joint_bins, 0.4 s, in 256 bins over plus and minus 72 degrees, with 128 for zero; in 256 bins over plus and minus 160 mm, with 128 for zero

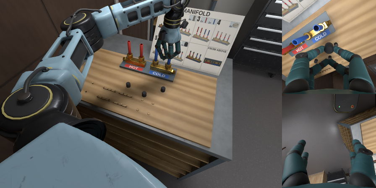R joints 151 54 -130 92 -58 101 119, 447 -320 360, 0 0 -100, 0 100 0, 112, tips 19 -66 131, 19 66 131, -19 66 131, -19 -66 131. L joints 86 51 -75 81 -94 101 -70, 539 313 186, -1 -1 -100, -16 -99 1, 16, tips 18 16 130, 19 -17 131, -19 -6 127, -19 5 126. Torso joints 731. Base. Head 44 53. Camera 108 51 563, 43 42 -80, 69 -72 0

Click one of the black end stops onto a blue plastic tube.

128 128 128 128 128 128 128 255 128 128 128 128 128 128 128 128 128 128 128 128 130 123 128 114 126 128 122 3 128 128 128 128 128 128 128 128 128 128 128 128 128 128 128 128 128 128
